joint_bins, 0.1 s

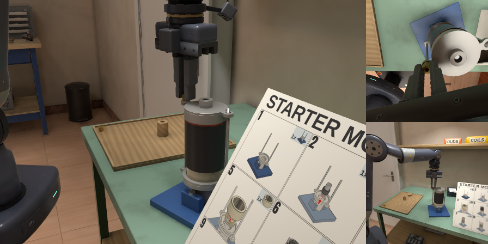R joints 6 26 61 0 93 127, 526 -47 223, 0 0 -100, 73 -69 0, 12. Torso joints 423. Camera 577 -656 394, -9 93 -35, 100 9 -1

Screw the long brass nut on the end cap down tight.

128 128 128 128 128 169 1 128
